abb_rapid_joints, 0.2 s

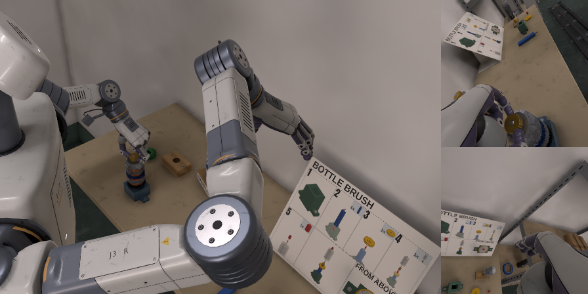R joints 111 11 -81 96 -106 97 -97, 518 59 1411, 0 0 -100, 100 0 0, 96, tips 15 -12 123, 21 106 124, 4 106 125, -13 107 122, -28 104 102. L joints -43 44 39 82 98 -67 -87, 234 576 942, 0 -1 -100, -78 62 0, 12, tips 20 -29 106, 17 -65 108, 6 -45 63, -10 -43 56, -22 -42 50. Torso joints 923. Base. Camera 299 -742 2116, 11 75 -65, 99 -12 3
T_ROB_R: MoveAbsJ [110.6,10.9,-81.4,95.6,-105.5,96.8,-97.3], vmax, fine, tool0;
T_ROB_R: g_MoveTo 96.0;
T_ROB_R: Set_thumb [14.9,-12.0,123.1];
T_ROB_R: Set_index [21.1,105.6,124.2];
T_ROB_R: Set_middle [4.0,106.3,125.3];
T_ROB_R: Set_ring [-12.5,106.7,121.6];
T_ROB_R: Set_little [-28.1,104.4,102.2];
T_ROB_L: MoveAbsJ [-42.8,43.6,38.7,82.3,97.8,-66.9,-86.6], vmax, fine, tool0;
T_ROB_L: g_MoveTo 11.7;
T_ROB_L: Set_thumb [20.3,-28.5,106.0];
T_ROB_L: Set_index [17.4,-65.3,107.5];
T_ROB_L: Set_middle [6.3,-45.0,62.9];
T_ROB_L: Set_ring [-10.0,-43.2,55.7];
T_ROB_L: Set_little [-21.9,-41.7,50.5];
Set_torso [922.6];
Set_base [0.0,0.0,0.0];

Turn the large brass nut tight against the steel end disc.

T_ROB_R: MoveAbsJ [110.6,10.9,-81.4,95.8,-105.5,96.8,-97.3], vmax, fine, tool0;
T_ROB_L: MoveAbsJ [-46.0,40.1,40.9,87.2,95.0,-59.3,-75.2], vmax, fine, tool0;
T_ROB_L: g_MoveTo 0.0;
T_ROB_L: Set_thumb [15.6,-41.5,100.1];
T_ROB_L: Set_index [20.4,-50.5,99.8];
T_ROB_L: Set_middle [6.3,-44.3,62.6];
T_ROB_L: Set_ring [-10.2,-43.4,55.5];
T_ROB_L: Set_little [-21.1,-40.9,51.2];
Set_base [0.0,0.1,0.0];
